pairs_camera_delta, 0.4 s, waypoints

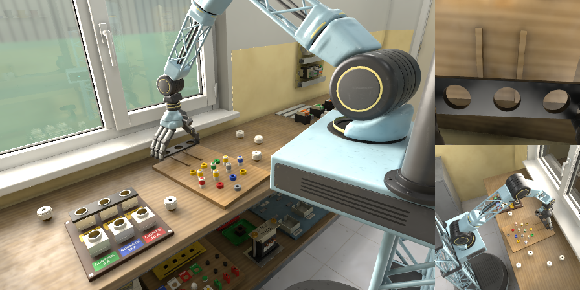R -171 12 1145, 5 91 41, -70 33 -64, 152, tips 0 -111 164, 30 109 166, 0 109 166, -30 108 166. Camera 544, -5 -91 -41

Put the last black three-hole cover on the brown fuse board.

position x=-20 y=+16 z=-89 rotation rx=+0.1 ry=+1.1 rz=+0.0 thumb thumb_x=+0 thumb_y=+12 thumb_z=+7 index index_x=+0 index_y=-7 index_z=+4 middle middle_x=+0 middle_y=-8 middle_z=+4 ring ring_x=+0 ring_y=-6 ring_z=+3
